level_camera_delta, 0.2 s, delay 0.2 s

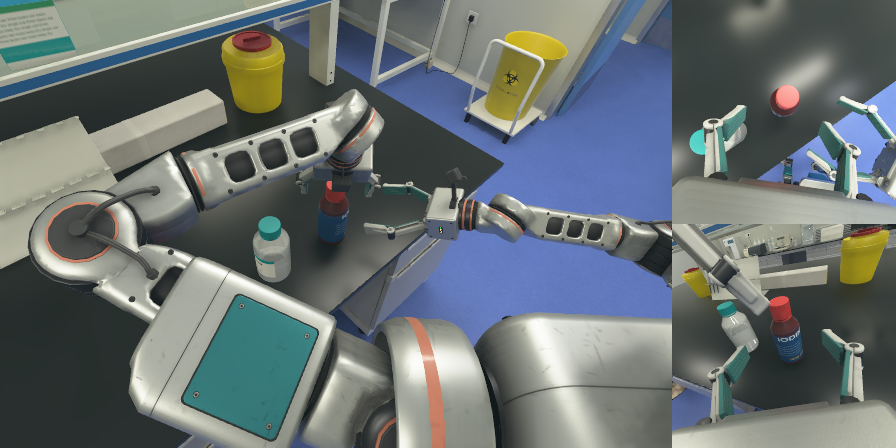R 138 609 553, -87 35 36, 38 0 92, 120. L 40 549 546, 0 91 42, 100 0 0, 120. Camera 769, 5 77 63, 100 -7 0

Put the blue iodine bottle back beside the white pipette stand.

R500500500 L500512504500500500500
